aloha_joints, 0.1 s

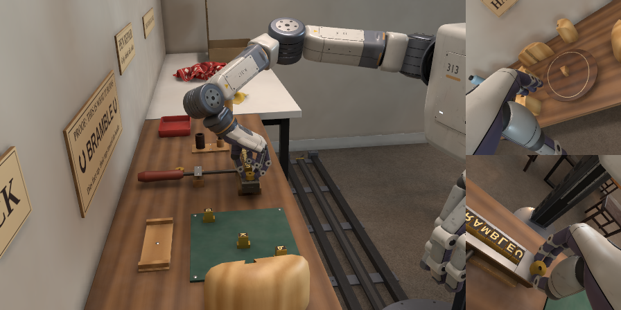R joints 99 30 -115 69 -50 101 42, 530 -215 70, 0 0 -100, -99 14 0, 17, tips 15 30 124, 23 62 125, 6 62 125, -10 42 56, -22 42 51. L joints 55 72 -19 113 74 -97 28, 490 400 271, 0 0 -100, -100 0 0, 96, tips 15 12 123, 21 -106 124, 4 -106 125, -13 -107 122, -28 -104 102. Torso joints 593. Base. Camera 818 654 539, -25 -87 -42, -96 29 -3
[0.959, 1.252, -0.323, 1.971, 1.292, -1.692, 0.484, 1.00, 0.015, 0.012, 0.123, 0.021, -0.106, 0.124, 0.004, -0.106, 0.125, -0.013, -0.107, 0.122, -0.028, -0.104, 0.102, 1.723, 0.516, -2.015, 1.201, -0.870, 1.761, 0.740, 0.18, 0.015, 0.030, 0.124, 0.023, 0.062, 0.125, 0.006, 0.062, 0.125, -0.010, 0.042, 0.056, -0.022, 0.042, 0.051, 0.593, 0.000, 0.000, 0.000]

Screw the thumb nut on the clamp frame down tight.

[0.960, 1.250, -0.324, 1.972, 1.291, -1.693, 0.485, 1.00, 0.015, 0.012, 0.123, 0.021, -0.106, 0.124, 0.004, -0.106, 0.125, -0.013, -0.107, 0.122, -0.028, -0.104, 0.102, 1.724, 0.675, -1.989, 1.296, -0.751, 1.511, 1.183, 0.02, 0.017, 0.044, 0.120, 0.022, 0.057, 0.123, 0.006, 0.054, 0.122, -0.010, 0.043, 0.056, -0.021, 0.041, 0.052, 0.593, 0.000, 0.000, 0.000]
